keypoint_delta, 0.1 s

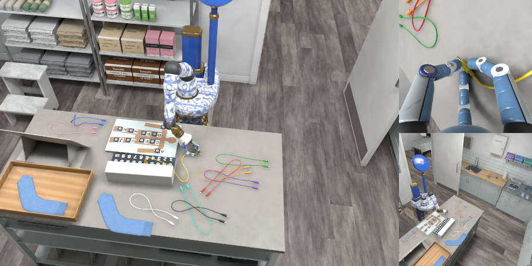R 8 1781 1356, 65 70 -29, -64 71 30, 14, tips 0 -16 147, 14 4 146, -14 4 146. Base. Camera 1796, 1 76 65, 100 -1 0

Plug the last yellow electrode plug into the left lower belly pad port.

R501504500495506502505495497t500505500i495501501m505501501 B500500500
